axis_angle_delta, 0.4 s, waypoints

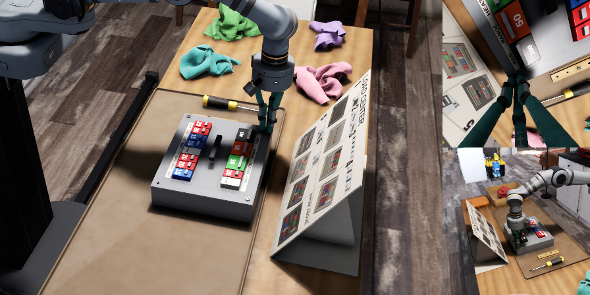R 720 11 923, 0 0 -100, -97 -26 0, 9. Base. Camera 836 -1157 1837, -15 75 -65, 97 22 3

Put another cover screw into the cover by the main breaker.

position: 0.0 -0.2 -0.2; rotation: -0.05 0.00 -1.00 9.5; gripper: 0.6
base: 0.0 0.0 0.0
